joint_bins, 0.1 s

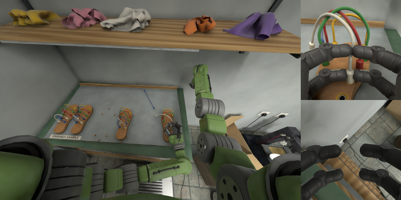R joints 8 46 30 18 138 89 -77, 750 -360 108, 30 -30 -91, -71 -70 0, 22, tips 18 -19 131, 18 19 131, -18 18 131, -18 -18 131. L joints -74 -4 28 55 59 104 -24, 431 -123 66, 98 20 -4, 20 -98 -2, 0, tips 17 8 131, 18 -7 131, -18 -11 130, -18 10 129. Torso joints 706. Base. Camera 109 2 727, 62 4 -78, 6 -100 0

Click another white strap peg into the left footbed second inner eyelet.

128 128 128 128 128 128 128 44 128 128 128 128 128 128 128 128 128 128 128 128 128 128 128 128 128 128 128 45 128 130 128 128 126 128 128 126 128 128 130 128 128 128 128 128
